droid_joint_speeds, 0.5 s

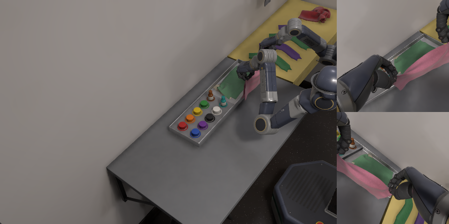R joints 29 42 -49 109 23 -98 30, 506 -123 975, 0 7 -100, 100 8 0, 0, tips 15 44 123, 23 54 125, 5 54 124, -10 43 56, -22 42 51. L joints 18 44 -49 107 17 -101 40, 502 70 975, -1 -7 -100, -100 4 1, 0, tips 16 -44 121, 23 -55 124, 6 -54 123, -10 -43 56, -22 -42 51. Torso joints 581. Base. Camera -180 1290 2207, 50 -48 -72, -76 -64 -11

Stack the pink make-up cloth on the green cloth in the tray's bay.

[0.02, -0.05, -0.03, -0.03, -0.04, 0.07, -0.02, 1.00, 0.000, 0.000, 0.000, 0.000, 0.000, 0.000, 0.000, 0.000, 0.000, 0.000, 0.000, 0.000, 0.000, 0.000, 0.000, 0.02, -0.05, -0.02, -0.05, -0.03, 0.08, -0.02, 1.00, 0.000, 0.000, 0.000, 0.000, 0.000, 0.000, 0.000, 0.000, 0.000, 0.000, 0.000, 0.000, 0.000, 0.000, 0.000, 0.000, 0.000, 0.000, 0.000]
